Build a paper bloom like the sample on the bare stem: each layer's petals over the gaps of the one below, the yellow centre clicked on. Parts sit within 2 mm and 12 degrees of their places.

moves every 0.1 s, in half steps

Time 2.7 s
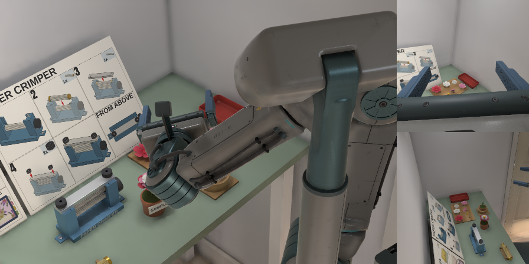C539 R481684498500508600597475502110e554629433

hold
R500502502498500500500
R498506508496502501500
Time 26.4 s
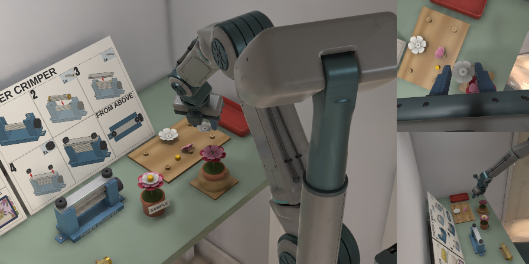C539 R492757568512591539596500470039e513645484

R521506427494492499500e511472457
R512518451496496499500e502488478
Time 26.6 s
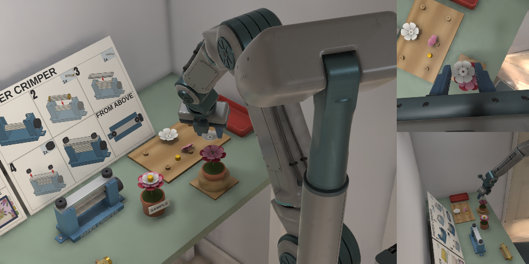C539 R495757560512592538597499474039e514641479

R507524477e496500497
R504522493
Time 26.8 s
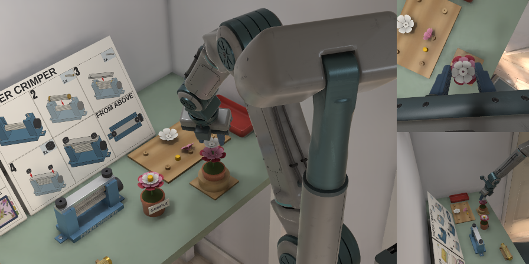C539 R495759557511592538597498475039e514641479

R500512500
R500504500
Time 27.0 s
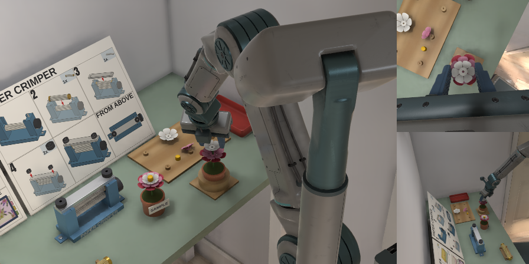C539 R495761557512592537597498475039e513642479

hold
hold
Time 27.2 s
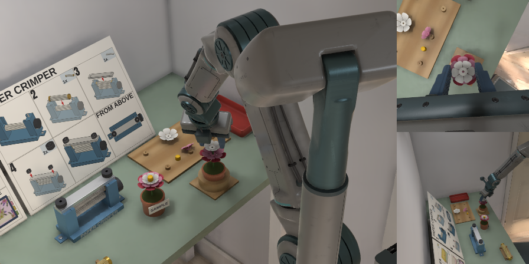C539 R496761557512592537597498475039e513642479

hold
R502504500500498500500
R502510500
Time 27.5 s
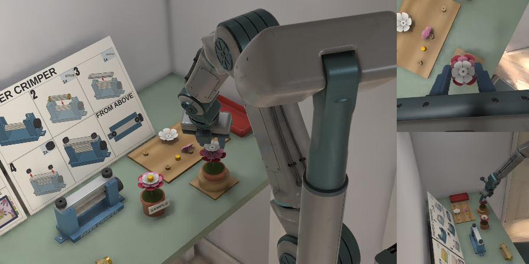C539 R496761557511592538597498475039e513642479

R502512500
R500512502
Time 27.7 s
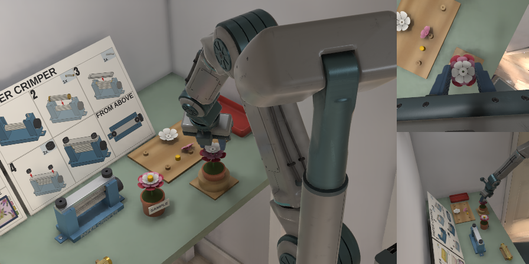C539 R496762557511592538597498475039e513642480

R500510500
R500510500
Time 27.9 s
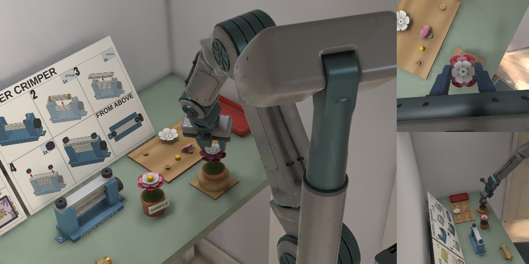C539 R496763557511592538597498475039e512643481

R500510500
R500508500
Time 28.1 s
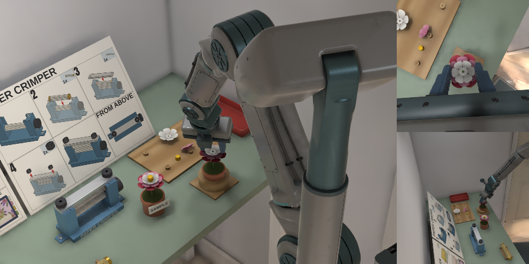C539 R496765557511592538597498475039e512643481

hold
hold
R500500500
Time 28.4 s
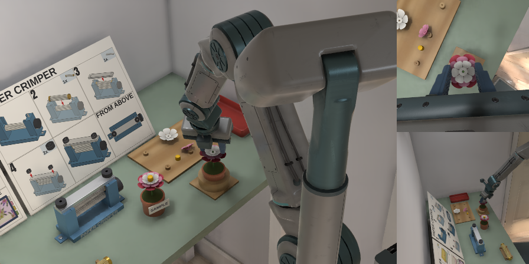C539 R496765557511592538597498475039e511643481

hold
R500500500500500500514
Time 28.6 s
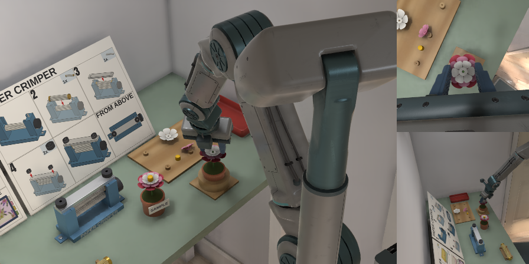C539 R496765557511592538597498475042e511643481

R500500500500500500511
hold
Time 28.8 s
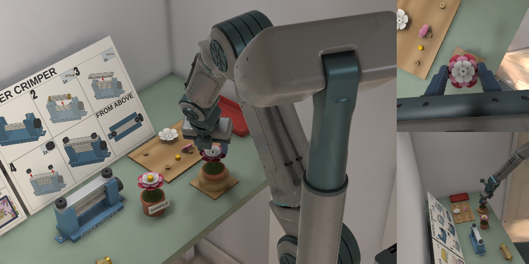C539 R496765557511592538597498475050e511643481

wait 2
R500494500
R500484500
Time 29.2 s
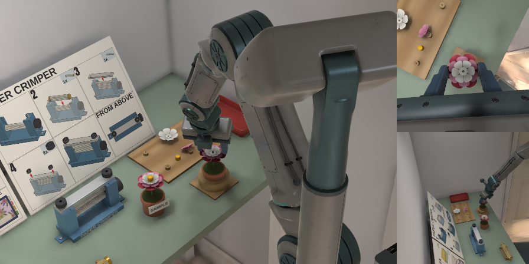C539 R496765557511592538597498475050e511643481

R500468502
R495458505500498500482
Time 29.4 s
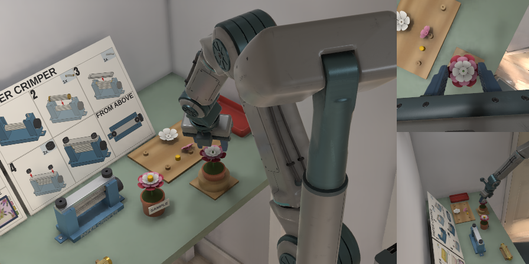C539 R496762557511592538597498475050e513642480

R475466523498492502500
R455484542496486501483
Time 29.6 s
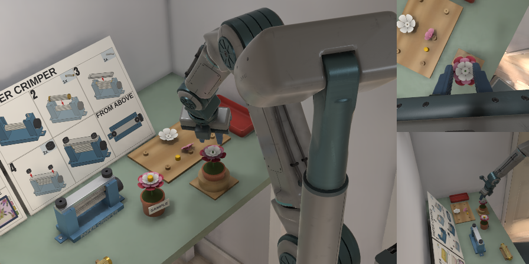C539 R494758559510592538597499478032e515641480

R442518553494480501500
R438548555494478501500
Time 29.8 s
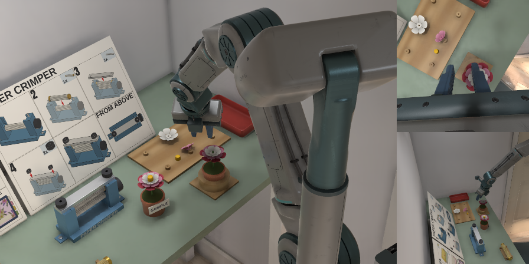C539 R488759564507593536599498484028e514644485

R440566553493478503500
R442572551495478503500
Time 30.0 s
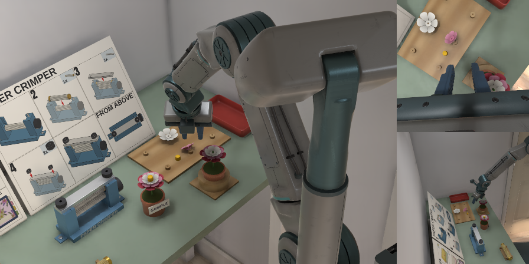C539 R481765570504594534600498492028e512650493

R448568546495480503500
R453564539496482501500
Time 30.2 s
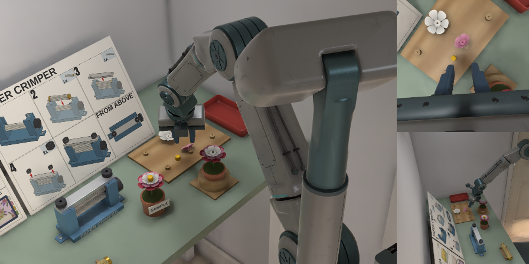C539 R476772574501595532600499499028e510656500

R470558527498488502500
R485550513
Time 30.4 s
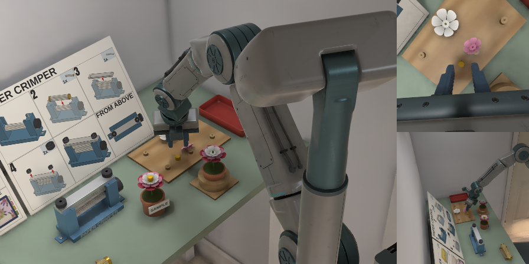C539 R472779577499595531600499504028e509662505

R495536503
R498522502
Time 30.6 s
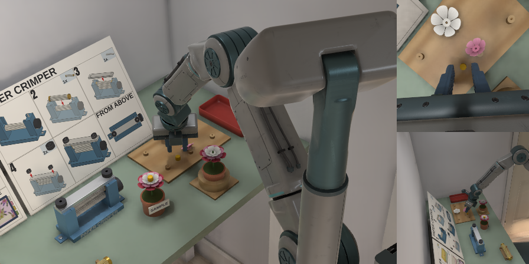C539 R472783578499595531600500504028e508665506

R500512500
hold
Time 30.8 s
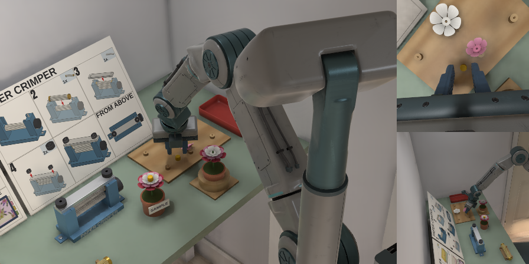C539 R472784578499595531600500504028e507665507

hold
hold
R500502500
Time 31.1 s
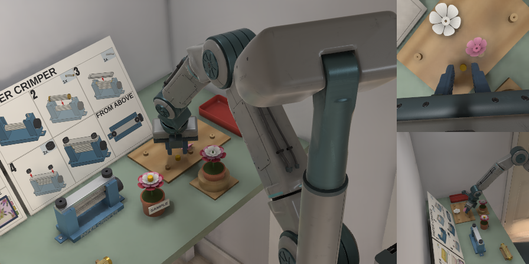C539 R472784578499595531600500504028e507665507

R500508502500500500497
R499516504
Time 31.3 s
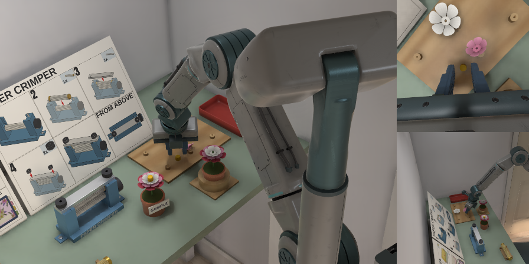C539 R472785578499595531600500504026e507666507

R499522504500500500497
R500520502
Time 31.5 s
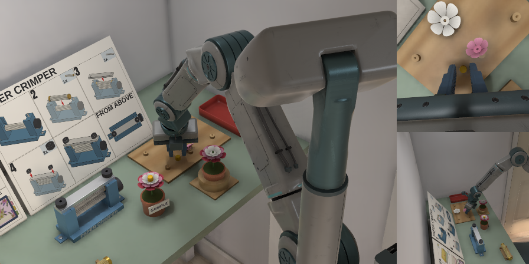C539 R472787578499595531600500504023e506667508

R500512500
R500504500
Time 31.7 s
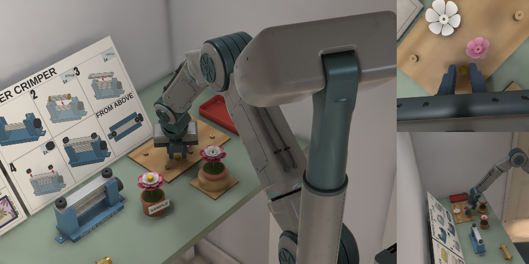C539 R472788579499595531600500504023e506668508

hold
R500500500500500500486
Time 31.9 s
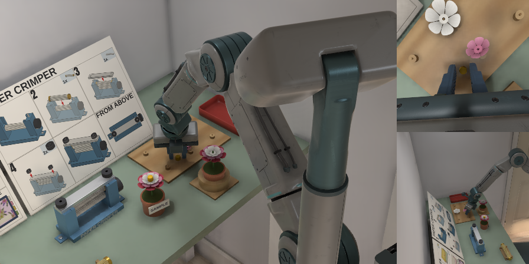C539 R472789578499595531600500504023e506668508

R500500500
hold
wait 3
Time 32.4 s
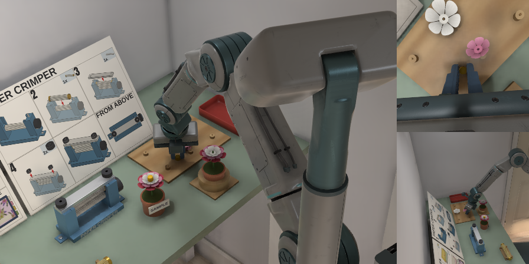C539 R472789578499595531600500504013e506668508

R500494500
R502484498
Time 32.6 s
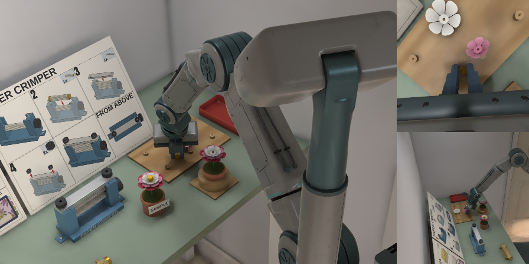C539 R472788579499595531600500504013e506668508

R505468495500502500500
R510456490500504500500e507468477
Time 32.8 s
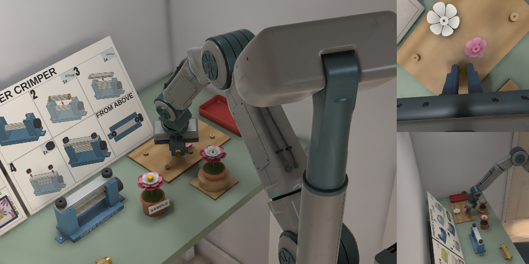C539 R472784578499595531600500504013e507666507

R523444478500510500500
R535434466500516500500
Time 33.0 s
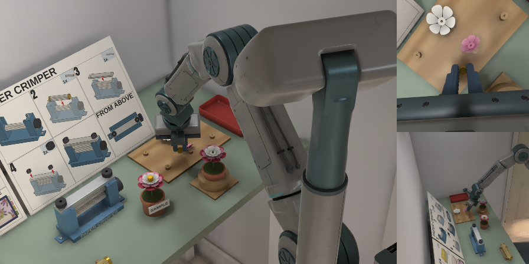C539 R475778576500595531600500500013e508662504

R547426459500520498500
R550422455500522498500
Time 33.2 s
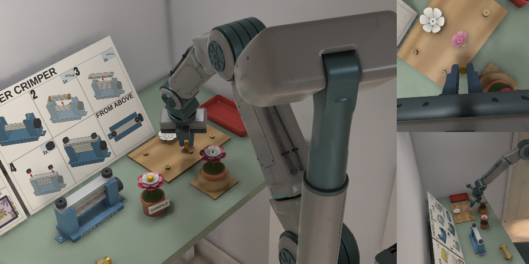C539 R480771571503595532600500493013e510655498

R550420453502522498500
R553424452502522500500
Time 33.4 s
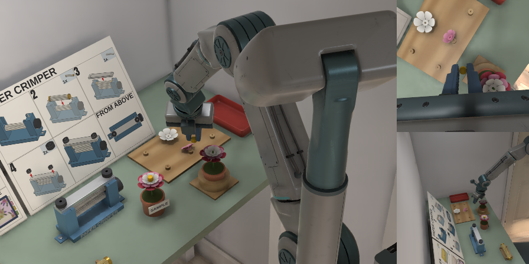C539 R485762567505594533599500485013e513649491

R553444450500518500500
R555470450498514500500
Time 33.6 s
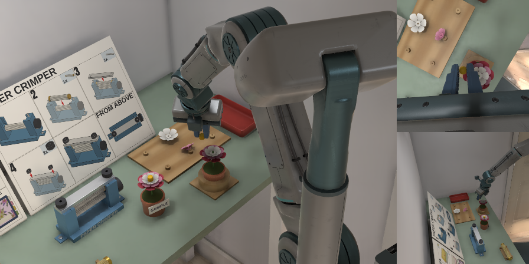C539 R490757562507594532598500479013e516643485

R543498460
R528516473500504498500
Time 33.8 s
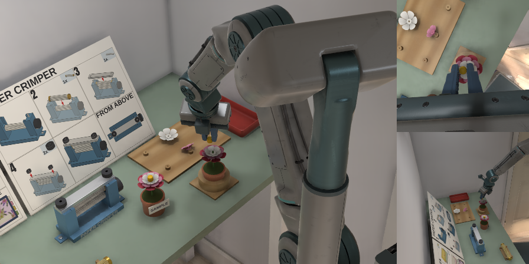C539 R495757558508594532597500477013e519641481

R513524488
R505522497
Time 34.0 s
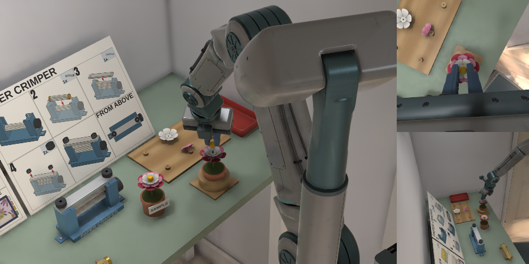C539 R496760557509594532597499476013e518641481

hold
hold
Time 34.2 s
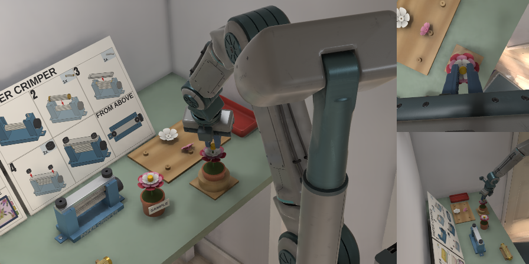C539 R496761557509594532597499476013e517641482

hold
R498500500
R498504500500500502500
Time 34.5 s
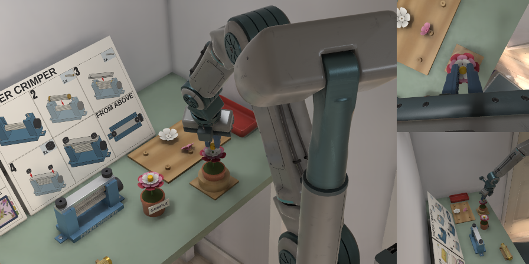C539 R496761557509594532597499476013e517641482

R498510500
R500512500
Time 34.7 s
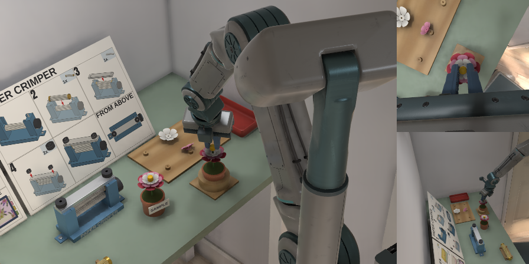C539 R496762557508594532597500476013e517642482

R500512500
R500510500
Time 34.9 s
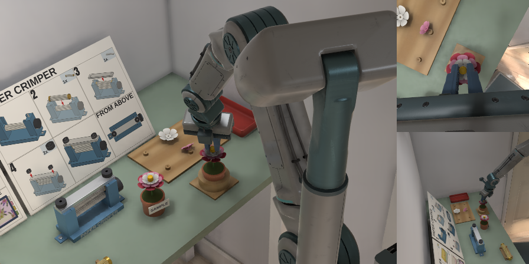C539 R496763557508594532597500476013e517642483

R500510500
R500510500
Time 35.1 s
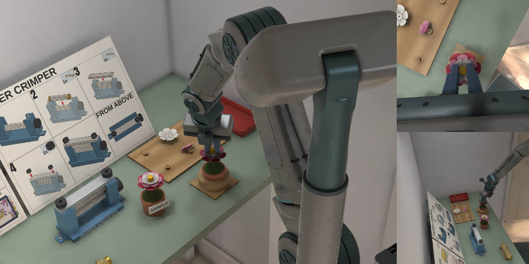C539 R496764557508594532597500476013e516643483

R500508500
hold
R500504500
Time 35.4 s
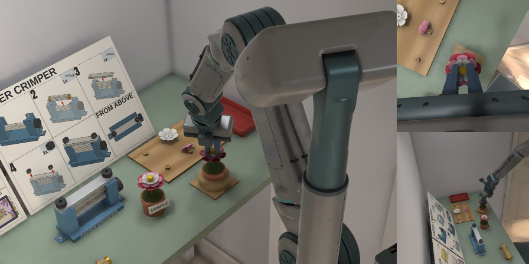C539 R496764557508594532597500476013e516643484

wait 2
R500502500
R500500500
R500498500
R500496500
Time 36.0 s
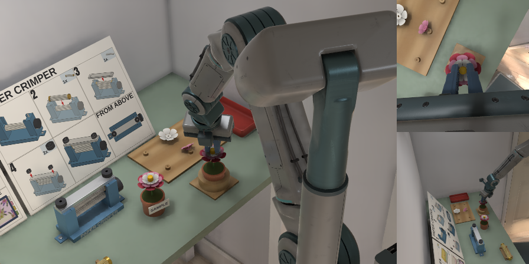C539 R496764557508594532597500476013e516643484

hold
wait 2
R500500500
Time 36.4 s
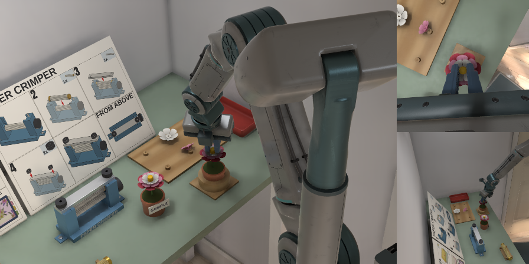C539 R496764557508594532597500476013e516643484

R500502500500502500515
R500502500500500500506
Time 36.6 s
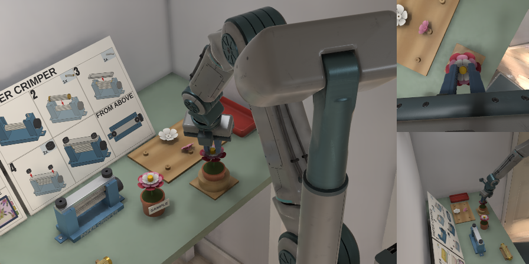C539 R496764557508594532597500476028e516643484

R500500500500500500492
R500494500
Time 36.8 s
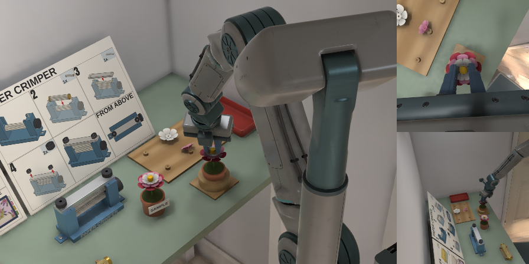C539 R496764557508594532597500476020e516643484

R500486500500500500507
R500474498
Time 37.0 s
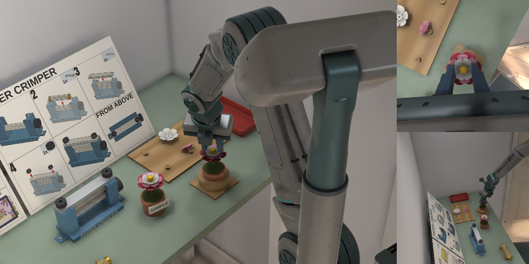C539 R495763557508594532597500476027e517642483

R501464496500500500517
R498452491
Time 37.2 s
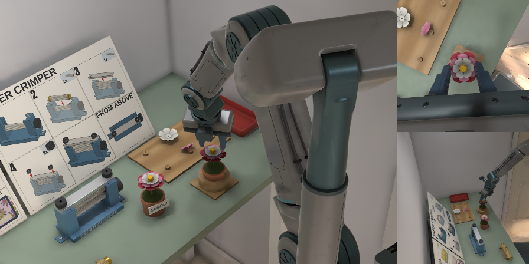C539 R496759556508594532597500476044e519640480

R497444487500500500512
R497448485
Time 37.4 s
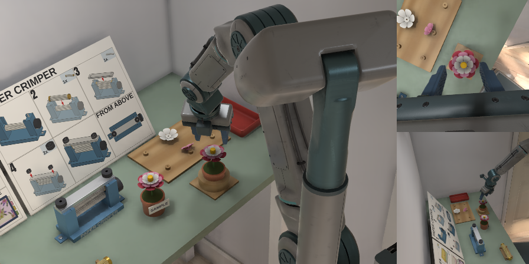C539 R495754555508594532597500476056e520639478

R499456485500500500504
R498470491
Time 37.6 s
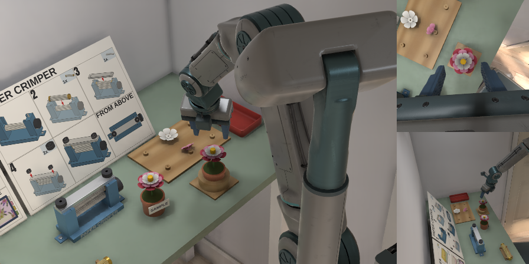C539 R495749554508594532597500476060e522637475

R499482496
R498492498
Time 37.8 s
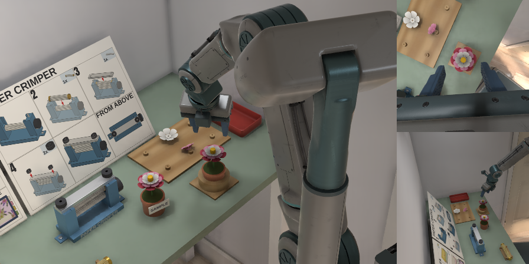C539 R495747553508594532597500476060e523636473

hold
hold
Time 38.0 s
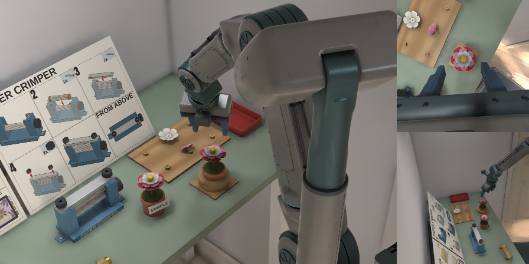C539 R495747553508594532597500476060e523636473

hold
hold
